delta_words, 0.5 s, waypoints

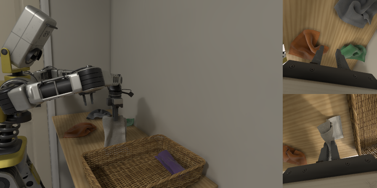R -128 344 964, 0 100 1, 44 1 -90, 8. L -366 362 1319, 13 99 6, 86 -14 48, 37. Base. Camera 532, 1 21 98, 100 -4 0

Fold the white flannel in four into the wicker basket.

R right 15 up 53 near 26 ccw 1 close 3 L right 0 B500500500
